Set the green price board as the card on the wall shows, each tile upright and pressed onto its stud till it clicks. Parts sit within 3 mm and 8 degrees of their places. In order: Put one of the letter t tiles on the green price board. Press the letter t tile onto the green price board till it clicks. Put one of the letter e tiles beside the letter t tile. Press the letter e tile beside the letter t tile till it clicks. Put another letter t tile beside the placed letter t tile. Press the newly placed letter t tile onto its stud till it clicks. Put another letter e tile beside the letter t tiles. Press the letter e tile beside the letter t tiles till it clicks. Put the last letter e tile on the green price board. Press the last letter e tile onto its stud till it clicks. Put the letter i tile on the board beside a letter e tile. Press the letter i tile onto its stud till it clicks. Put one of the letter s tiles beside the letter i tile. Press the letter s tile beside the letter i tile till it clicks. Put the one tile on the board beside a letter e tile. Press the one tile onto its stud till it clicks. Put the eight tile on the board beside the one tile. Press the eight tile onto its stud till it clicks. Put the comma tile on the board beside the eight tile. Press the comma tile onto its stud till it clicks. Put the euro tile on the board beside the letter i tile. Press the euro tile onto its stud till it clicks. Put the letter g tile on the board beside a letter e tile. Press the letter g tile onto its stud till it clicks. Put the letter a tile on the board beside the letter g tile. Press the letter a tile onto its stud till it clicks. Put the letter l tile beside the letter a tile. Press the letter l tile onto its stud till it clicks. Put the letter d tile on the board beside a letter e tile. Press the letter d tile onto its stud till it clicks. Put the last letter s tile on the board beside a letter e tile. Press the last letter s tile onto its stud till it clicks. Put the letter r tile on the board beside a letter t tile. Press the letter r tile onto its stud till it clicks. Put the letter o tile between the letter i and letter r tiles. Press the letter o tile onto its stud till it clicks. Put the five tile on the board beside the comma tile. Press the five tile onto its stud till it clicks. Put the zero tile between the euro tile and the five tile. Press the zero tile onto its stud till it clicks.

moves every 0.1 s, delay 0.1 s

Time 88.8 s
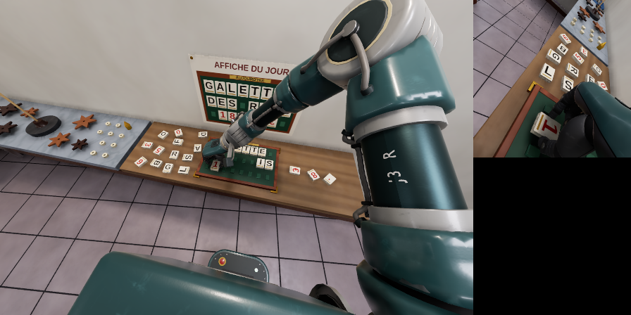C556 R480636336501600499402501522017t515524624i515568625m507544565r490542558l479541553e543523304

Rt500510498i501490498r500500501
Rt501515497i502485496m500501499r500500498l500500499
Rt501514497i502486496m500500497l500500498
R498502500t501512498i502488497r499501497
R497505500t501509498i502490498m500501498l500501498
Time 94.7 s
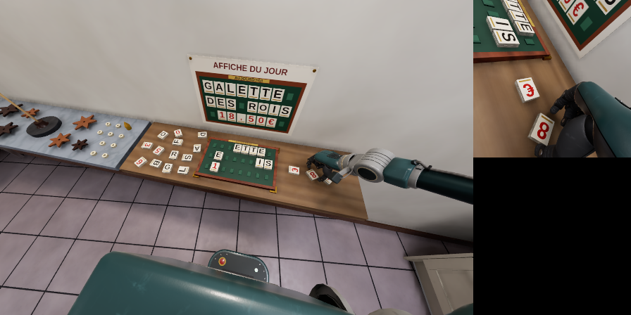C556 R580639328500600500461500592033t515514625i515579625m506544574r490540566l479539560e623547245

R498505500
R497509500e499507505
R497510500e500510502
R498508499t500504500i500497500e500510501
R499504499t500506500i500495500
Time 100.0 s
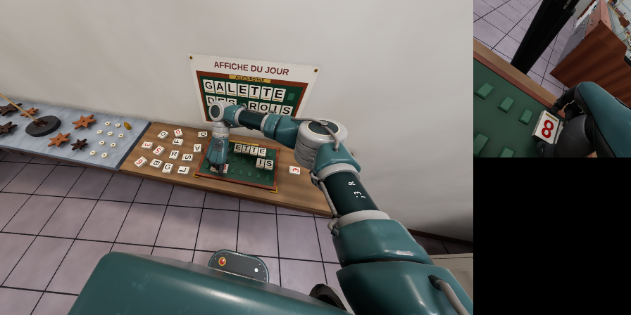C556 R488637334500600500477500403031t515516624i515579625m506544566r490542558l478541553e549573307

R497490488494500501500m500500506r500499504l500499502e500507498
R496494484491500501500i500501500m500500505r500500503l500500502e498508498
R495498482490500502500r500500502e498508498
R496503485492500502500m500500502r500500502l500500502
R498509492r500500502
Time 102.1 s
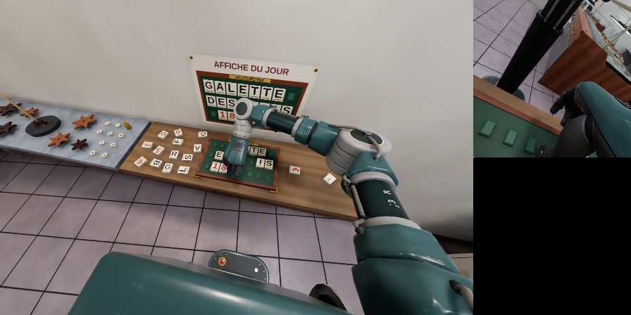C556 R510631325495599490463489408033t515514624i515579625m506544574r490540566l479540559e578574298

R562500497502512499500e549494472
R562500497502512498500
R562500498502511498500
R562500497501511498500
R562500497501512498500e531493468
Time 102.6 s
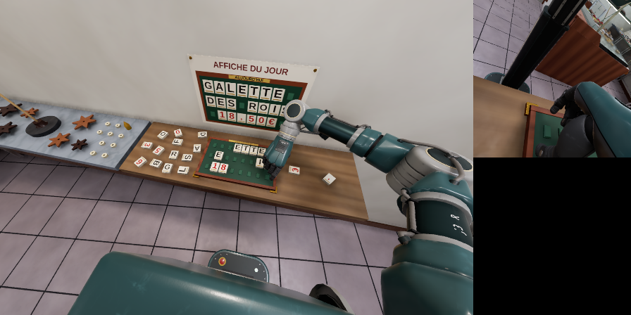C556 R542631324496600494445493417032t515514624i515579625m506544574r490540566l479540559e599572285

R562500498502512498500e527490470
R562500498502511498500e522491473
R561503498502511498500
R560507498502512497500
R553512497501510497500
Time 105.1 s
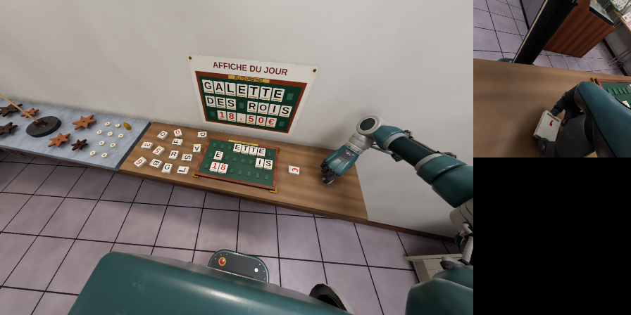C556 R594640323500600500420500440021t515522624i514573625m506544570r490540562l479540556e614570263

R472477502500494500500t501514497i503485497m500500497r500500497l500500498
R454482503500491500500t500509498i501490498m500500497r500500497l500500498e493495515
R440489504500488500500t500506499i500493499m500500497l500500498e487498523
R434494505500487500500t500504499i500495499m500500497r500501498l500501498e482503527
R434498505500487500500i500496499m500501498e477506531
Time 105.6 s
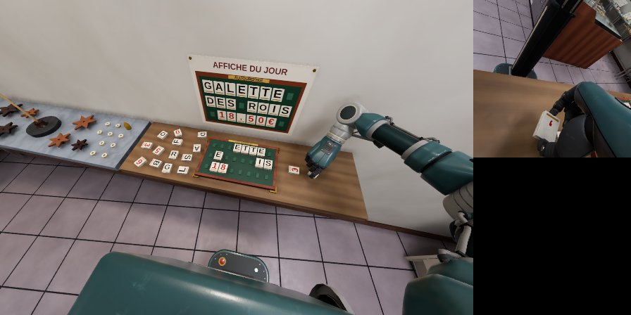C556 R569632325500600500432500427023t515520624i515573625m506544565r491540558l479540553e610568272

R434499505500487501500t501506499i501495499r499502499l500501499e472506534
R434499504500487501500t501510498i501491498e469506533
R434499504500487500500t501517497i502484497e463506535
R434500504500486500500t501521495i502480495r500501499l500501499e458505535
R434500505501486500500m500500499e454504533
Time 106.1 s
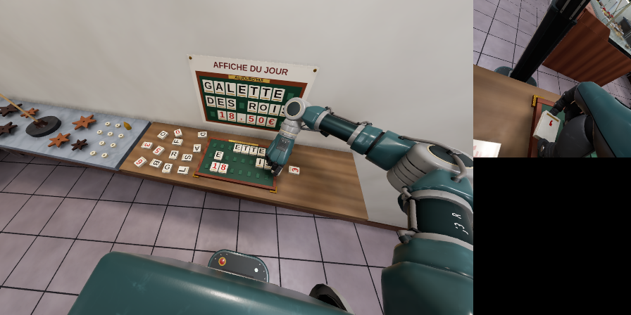C556 R534632328500600499453500412023t515521624i515573625m506545564r490542557l478541552e591571291

R434501505501487500500r500501499e450504530
R434502505500487501500t502517496i503482496e444507527
R437504504500487501500t501515497i502484497e442506523
R450507503500490500500t501514498i502486498e451505515
R465508502501493500500t501513498i501487498e463505509
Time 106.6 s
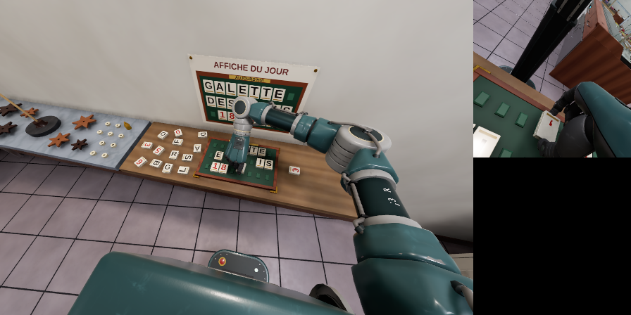C556 R501634331500600499475499403023t515521624i515573625m506545563r490543556l478542551e563573305

R483506500t501511498i501489498e481503504
R495502499t501508499i501491499r500501499
Rt501506499i501494499
Rt500504499i501495499m500500501r500500501l501499501
Rt500504499i501496499m500499503r500499503l501499502
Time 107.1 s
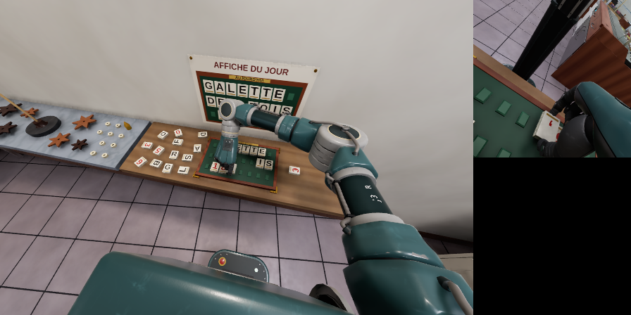C556 R497635332500600500477500403024t515520624i515573625m506545563r490543556l478542551e558574306

Rt500503500i500497500m500499504r500498504l501499503
R499502499t500508499i500493499l500499502
R500507499500499500500t501513498i501488498m500500501r499500500
R500510499m500501498r500501498l500501498
R499509499t501509498i502491498l500501498
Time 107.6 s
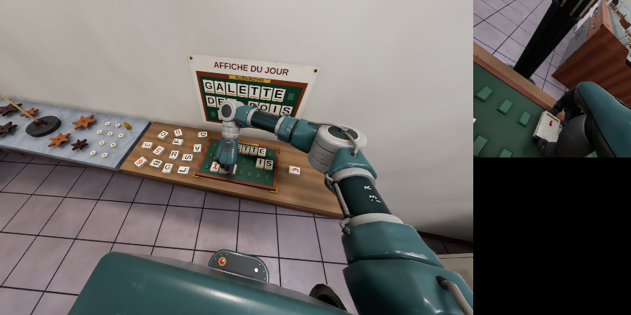C556 R497637332500600500478500402023t515521624i515573625m506544567r490542559l478540554e558575305

R499506499t500504499i500495499m500500499r500500499l500500499
Rt500499500i499500500m500499502r500499501l500499501
Ri500501500
Rt500499500i500502500l500500501
Rt500498500i500502500r500500501
Rt500498500i500502500
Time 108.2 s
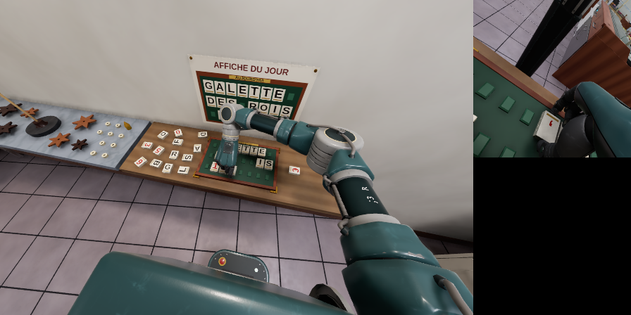C556 R497640332500600500478500402027t515518624i515576625m506544567r490541559l478541554e558577305

R499500499t500498500m500500501r500500501l501500501
Rm500500504r500500502l501499503
R499496499t500497500i500503500m500500505r500498503l501499504
R499488499m500500505r500498503l500499504
R499485496498500500500r500499503l500500502
R497489489494500501500m500500502l500500502
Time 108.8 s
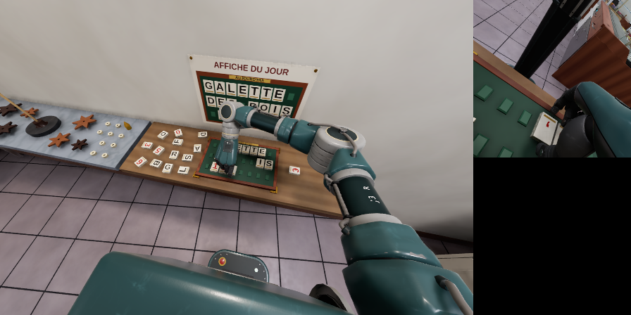C556 R497636331500600499478499402032t515515624i515579625m506543573r490539564l478539559e558575305

R495494483491500502500
R495498482490500502500r500501501
R496502486493500502500r500501501
R497509492496500501500e497505499
R499514496r500500501
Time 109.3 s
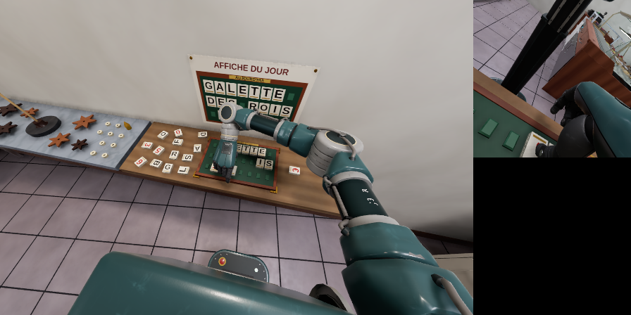C556 R495635324496599486478485403032t515514624i515579625m506543574r490540565l478539560e558578305

R500519498
R500521497
R500520496
hold
R501519496496500500500t499498502
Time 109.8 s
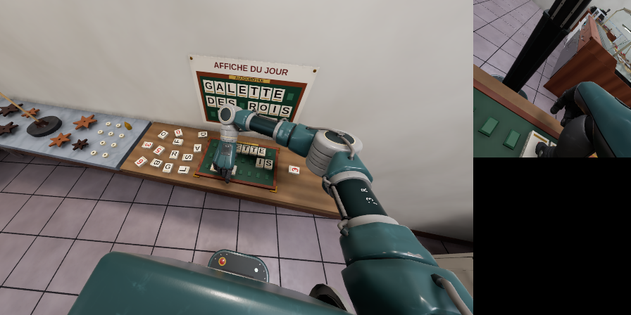C556 R495636325497599489478489403031t516516623i515579625m506543574r490540566l478539560e558578306

hold
R500510497
R500495498t499497502
R505487499496504501500t499496502
R514487500498511501500t500498501e523494496
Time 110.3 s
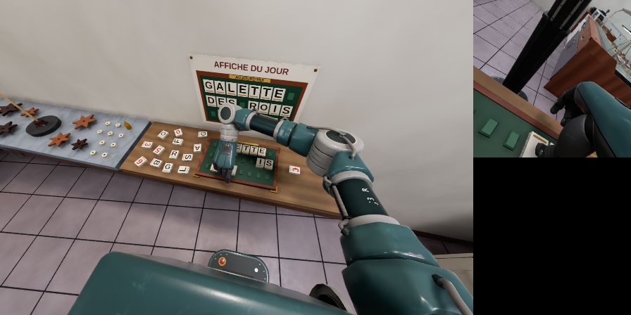C556 R496634324497599487476487404034t514513625i515579625m506543574r490540566l478539560e560577304

R528492501500519500500t500501499
R542496503502528499500t501502499
R550498505502534499500
R552499506502536498500e562496465
R551500506502536498500e556493462
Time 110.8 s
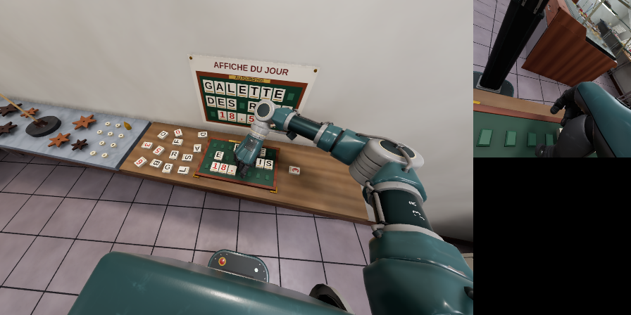C556 R518632327493600493431490429032t515514625i515579625m506543574r490540566l478539560e588576292

R550500506503536497500
R550501506502536497500
R550501506501536497500
R550503506501535496500e532491459
R549507506501535496500e526490463
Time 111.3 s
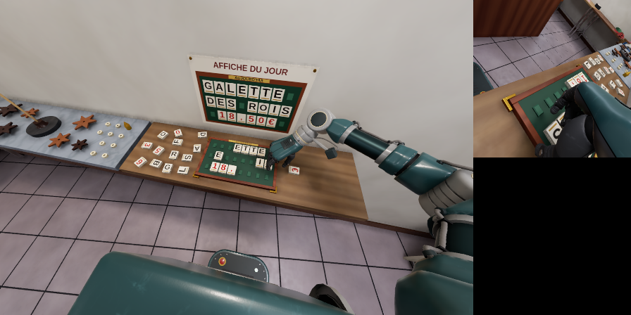C556 R543632330496600499402496482032t515514625i515579625m506543574r490540566l478539560e608573273

R542511506500531497500
R532517504500523498500
R519516502500514498500
R507508501
hold
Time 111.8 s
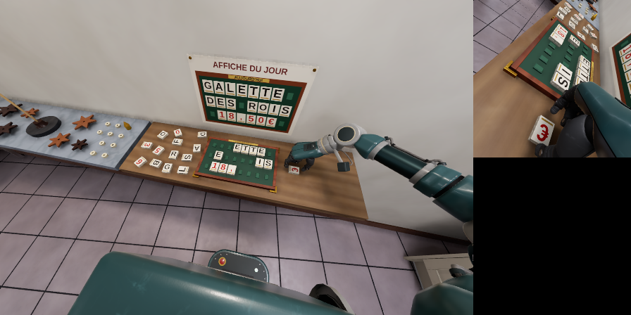C556 R561639333500600499403500526032t515514625i515579625m506543574r490540566l478539560e617571258

hold
hold
hold
R500505499
R500509500
R499510500
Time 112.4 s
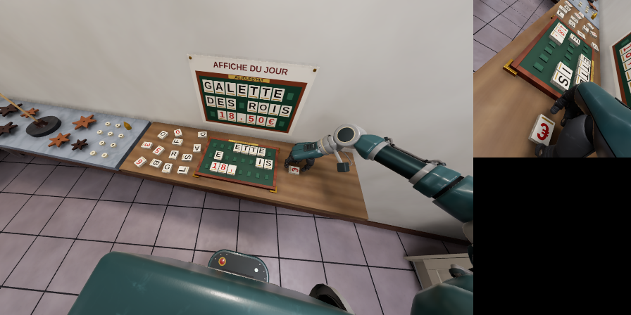C556 R562640333500600500403500525032t515514625i515579625m506543574r490540566l478539560e617572258

R499508500t500503500i500497500
Rt500505500i500495500
Ri500495500
Rt500501500i500499500
R499500499t501513498i502487498m500500499r500500499l500500499
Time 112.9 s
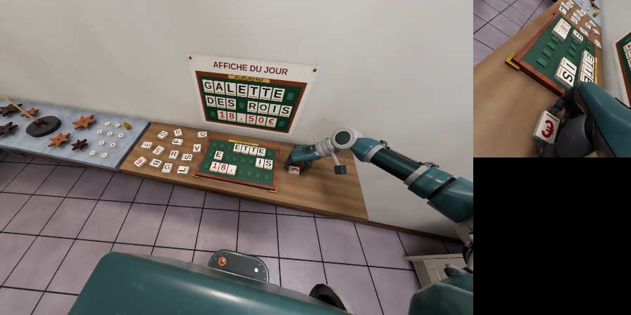C556 R562643333500600500403500525026t515518625i515575625m506543574r490540566l478539560e616573259

Rt502527493i503474493m500500497r500500497l501500497
R498498499t503535488i505466488
R499491499t502528491i504472491m500500497r500500497l501500497
R498483499t502524494i499475493m500500497r500500497
R493479498500494500500t506521495i495476493m500500497r500500497l500500498
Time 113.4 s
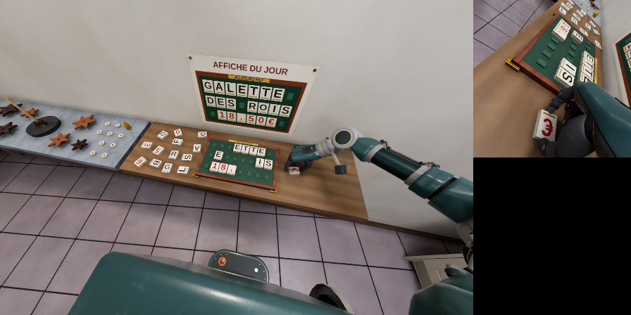C556 R562641333500600500403500525020t512523624i521573626m506544570r490540562l479539556e617572258

R486480497500485500500t506517496i499481495m500500497r500500497l500500498
R478484496500476500500t503513497i501486497m500500497r500500497l500501498e490496522
R472488494500469500500t501510498i501490498m500500497l500501498
R469492494500465500500t499507499i501493499m500500497r500501498l500501498
R469496493500464500500t499505499i501495499m500501498
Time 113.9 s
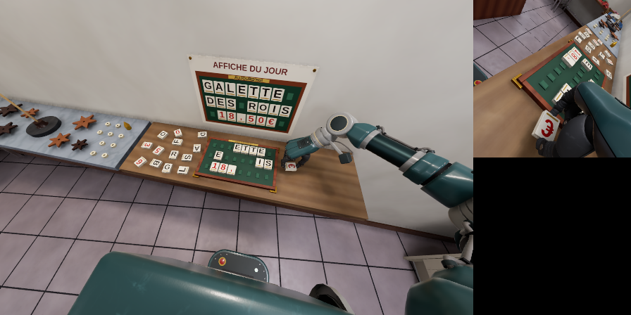C556 R552632331500600500401500485023t517521624i514573625m506544565r491540558l479540553e611571270

R469498493500464500500t499504499i501496499m500501500r499502500
R468499493499464500500i501497500m500500502r499501502l500500501e471502534
R468501493499464500500t500507499i501494499m500500503l500500502e468500534
R469502494500464500500t500512498i501488498m500500501e466501532
R469503494500465500500t501517496i502482496m500500499r500501499l500500499e465502529
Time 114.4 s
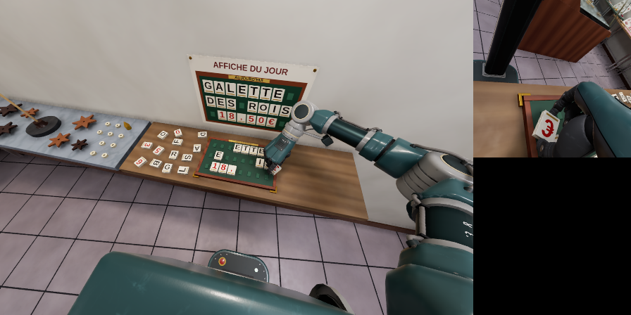C556 R537632328500600500428500431024t516520624i515574625m506544566r490541559l478541553e599572284

R471506493500467499500t501517497m500500498r500501498e465501526
R476507494500473500500t501515497i502485497m500501498r500501498l500501498
R483507496500481500500t501514498i502487498m500501498r500501498
R492505497500490500500t500511498i501489498
Rt500509499i501491499m500500499
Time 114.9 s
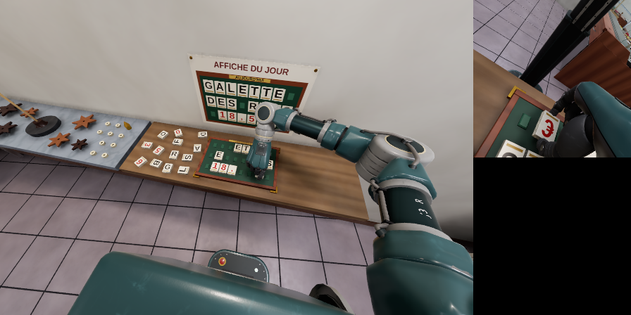C556 R523635326500600500477500403023t516521624i515573625m506545564r490543557l478542552e582573297

Rt500506499i501493499
Rt500505499i501495499m500499501r500500501
R498500500t500503499i500496499m500499503r500499502l501499502
R497504500i500497500m500499504r500499503l501499503
R497508500500499500500t500506499i500494499r500499503l501499503
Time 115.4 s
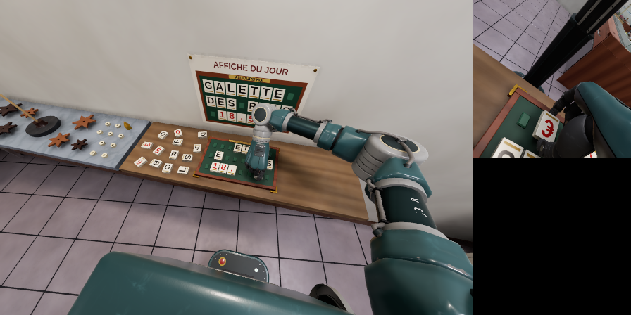C556 R523636326500600500477500403024t516520624i515573625m506544565r490543558l478541552e582573297

R498509500t500511498i501490498r500499501l500500501
R499507500t500510498m500500499r500500499l500500499
R499504499t500503500i500497500m500500499r500500499l500500499
R499501499t500499500i500501500
Rt500498500i500502500
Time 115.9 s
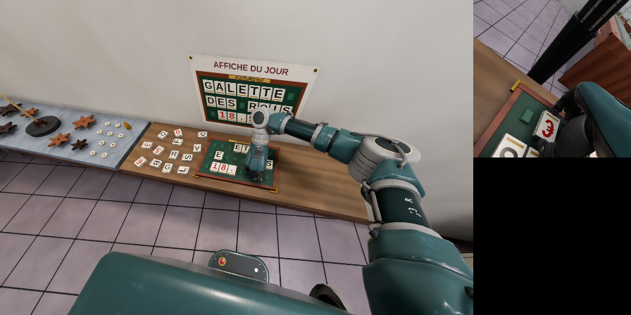C556 R523639326500600500478500402024t515520624i515573625m506544566r490542559l478541554e581576297

Rt500498500i500503500
Rt500498500
R499498500t500496500i500503500
R499492500t500494500i500503500
R499485498t500493500
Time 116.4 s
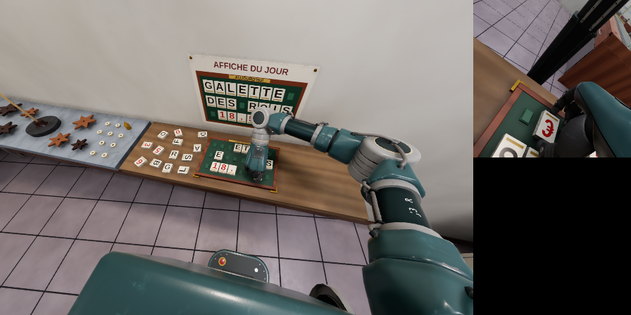C556 R523638326500600500478500402028t515518624i515578625m506544566r490542559l478541554e581575297

R497486492496500500500t500494500
R496492485492499501500t500499500m500500503r500500502l500500502
R495497482491499502500m500500505r500498503l501499504
R495500483491500502500m500500506r500498504
R497506489494501501500l501499503
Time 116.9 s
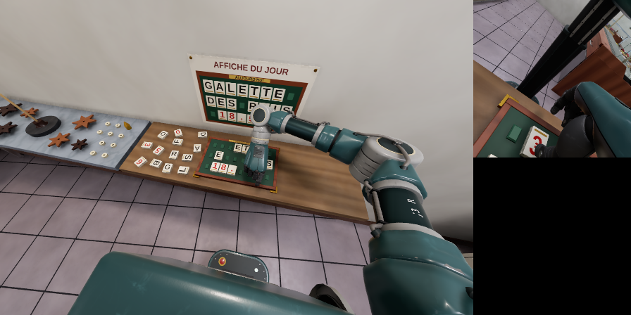C556 R521634319497599488479487403033t515514624i515579625m506544571r490540562l479540557e581576296

R498512495m500500503r500500502l500500502e497505500
R499515498r500500502l500500502e497504500
R500519497t499501501
R500520496
Rr500501501
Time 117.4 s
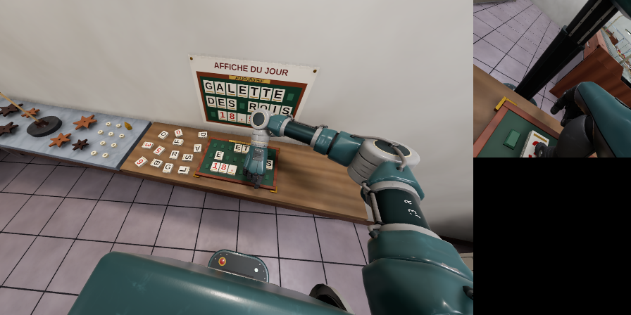C556 R521637320497599489478489403031t516515623i515579625m506544574r490540565l479539560e582577297

Rt498499502
Rt497498502
R500516495
R500503496
R500489498t497497502
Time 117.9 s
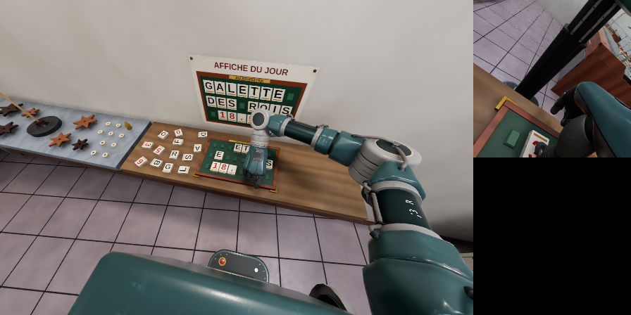C556 R521636319498599489478489403032t515515625i515579625m506544574r490540566l479539560e582577297

R501483499496506501500
R502483498498514500500t500500499
R505484497500524500500t501501499e525493486
R507481498501531500500e533489480
R508478499502534499500
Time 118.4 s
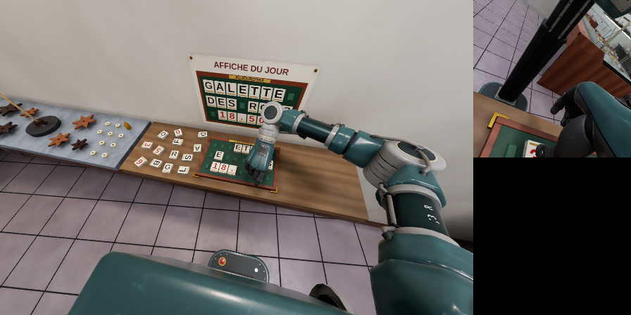C556 R523628318494599488454487412033t514514625i515579625m506544574r490540566l479539560e588574292

R507478498501535499500
R506479498501535499500
R506480499501535499500e531488469
R507479499501535499500
R507479499501535499500
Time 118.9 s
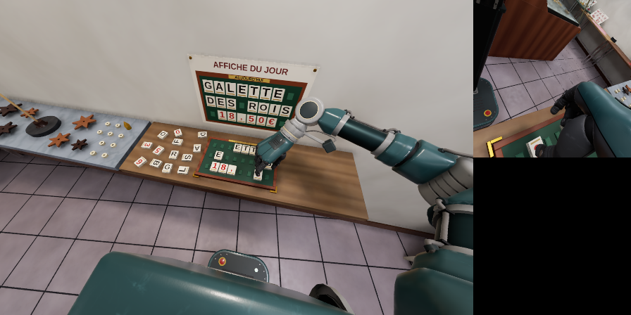C556 R527615318491600496407490465033t514514625i515579625m506544574r490540566l479539560e609567274

R506479499501535498500
R506479498500535498500
R506479498500535498500e517480471
R507479499500535499500
R507479499499535499500
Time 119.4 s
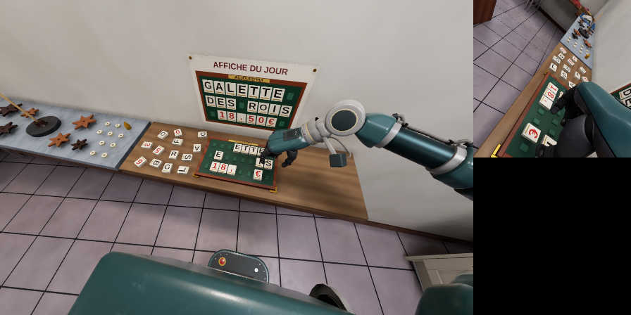C556 R531605318493600502403493523033t514514625i515579625m506544574r490540566l479539560e617560261

R506479499499536498500
R506479500499536498500
R506479500499535499500
R506479500499535499500
R506478500499536499500e498484504
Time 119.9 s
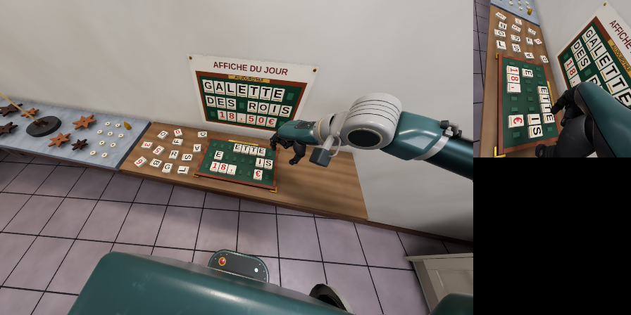C556 R536593318497600504437496578033t514514625i515579625m506544574r490540566l479539560e621552253

R506478500498536499500
R506479500498536499500
R506479500498535499500
R506480499498533500500
R505484499499527500500
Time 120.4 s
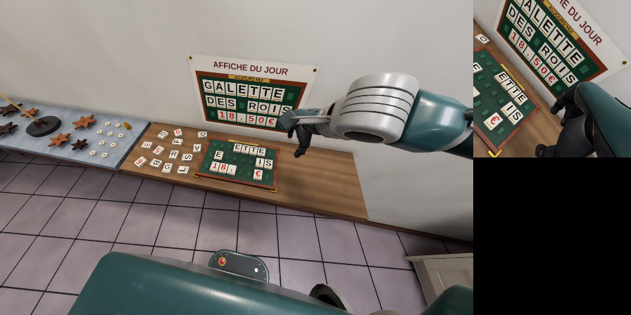C556 R541581318500600501505499600033t514514625i515579625m506544574r490540566l479539560e616541261

R503489499499519499500e492485511
R500494499499510499500e496491506
hold
hold
R499500499
B500501500
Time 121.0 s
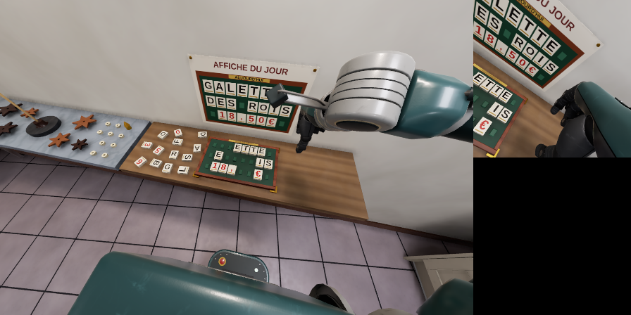C556 R542578318500600500522500597033t514514625i515579625m506544574r490540566l479539560e614537265

B500505500
B499513500
B498523500
B498532500
B498540500
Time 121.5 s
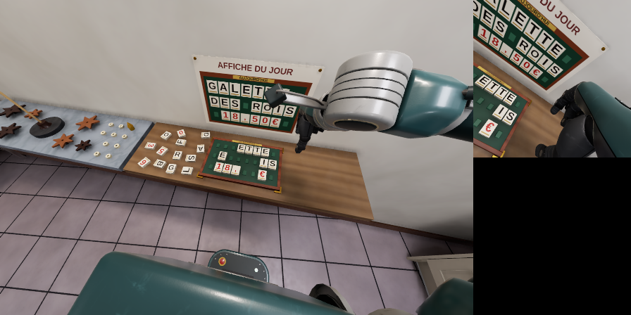C556 R541578318500600500522500597033t514514625i515579625m506544574r490540566l479539560e612537266

B497548500
B497554500
B497559500
B496563500
B496566500
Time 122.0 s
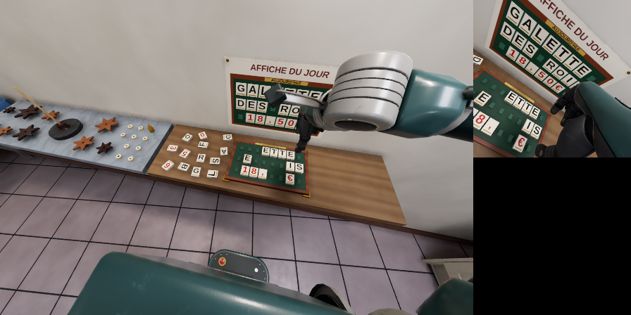C556 R541578318500600500522500597033t514514625i515579625m506544574r490540566l479539560e613537266

B496568500
B496569500
B496568501
B496566501
B497563500
